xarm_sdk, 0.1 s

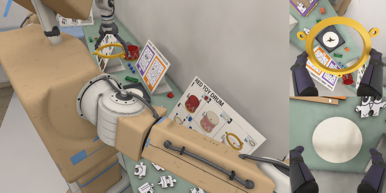R 291 -586 53, 0 0 -100, 28 96 0, 126, tips 0 -93 133, 0 91 135. L 342 287 346, 0 0 -100, -57 82 0, 126, tips 0 88 138, 0 -84 140. Base. Camera -112 -519 765, 50 60 -63, 76 -65 -2
right.set_servo_cartesian([290.8, -585.6, 52.6, -179.9, -0.2, 163.5])
right.set_gripper_position(850)
right.move_thumb(0.0, -93.2, 132.6)
right.move_index(0.0, 91.0, 135.3)
left.set_servo_cartesian([341.8, 286.6, 345.8, 179.9, 0.0, -145.4])
left.set_gripper_position(850)
left.move_thumb(0.0, 87.5, 137.8)
left.move_index(0.0, -84.1, 139.8)
base.move(0.0, 0.0, 0.0)

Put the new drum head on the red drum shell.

right.set_servo_cartesian([290.6, -586.1, 30.7, -179.8, 0.0, 163.5])
right.move_thumb(0.0, -94.1, 132.7)
right.move_index(0.0, 94.0, 133.4)
left.set_servo_cartesian([341.8, 286.8, 345.9, 179.8, 0.1, -145.4])
left.move_thumb(0.0, 76.5, 143.3)
left.move_index(0.0, -65.2, 146.9)
